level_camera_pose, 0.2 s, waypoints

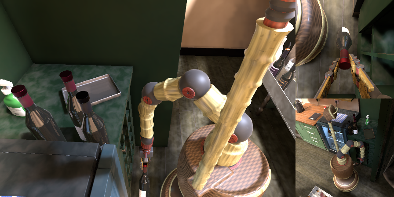R -28 1292 594, -6 98 -19, -100 -7 -3, 31. Camera 1545, 0 71 70, 100 1 0
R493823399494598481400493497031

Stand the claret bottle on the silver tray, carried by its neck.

R496813386494597478400493497000
